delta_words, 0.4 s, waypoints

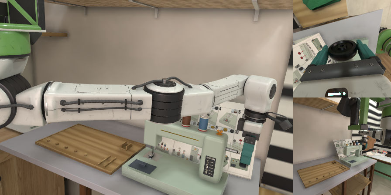R 361 370 696, 0 100 0, -49 0 -87, 87. Base. Camera 540, 2 27 96, 100 -6 0

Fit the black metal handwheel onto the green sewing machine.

R left 18 up 2 away 10 close 10 B500500500
